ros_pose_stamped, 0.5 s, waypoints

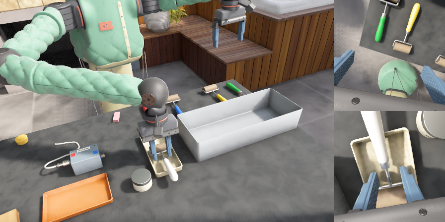R 949 -139 828, 14 -3 -99, -14 -99 1, 35. L 721 287 1031, 0 0 -100, 0 -100 0, 110. Camera 1481 -357 1390, -74 35 -57, 46 88 -7
right_pose: {position: {x: 0.9491, y: -0.1390, z: 0.8276}, orientation: {x: 0.995, y: -0.072, z: 0.070, w: 0.008}}
right_gripper: {position: 0.0354}
left_pose: {position: {x: 0.7208, y: 0.2865, z: 1.0305}, orientation: {x: 1.000, y: 0.000, z: -0.001, w: 0.001}}
left_gripper: {position: 0.1100}

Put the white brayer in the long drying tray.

right_pose: {position: {x: 0.9499, y: -0.1392, z: 0.8270}, orientation: {x: 0.995, y: -0.068, z: 0.068, w: 0.003}}
right_gripper: {position: 0.0004}
left_pose: {position: {x: 0.7209, y: 0.2861, z: 1.0306}, orientation: {x: 1.000, y: 0.000, z: -0.001, w: 0.000}}
